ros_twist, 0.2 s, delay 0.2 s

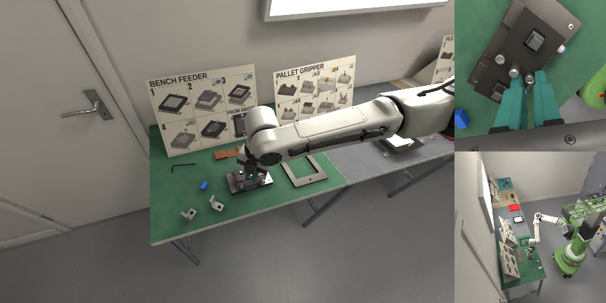R 765 -21 72, 0 0 -100, -75 -66 0, 14. Base. Head -22 50. Camera 514 167 569, 59 -23 -77, -37 -93 0

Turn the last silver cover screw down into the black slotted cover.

twist: {linear: {x: 0.002, y: -0.016, z: 0.004}, angular: {x: 0.00, y: 0.00, z: 2.23}}
gripper: {position: 0.014}
cmd_vel: {linear: {x: 0.000, y: 0.000}, angular: {z: 0.00}}
head: {pan: 0.00, tilt: 0.00}
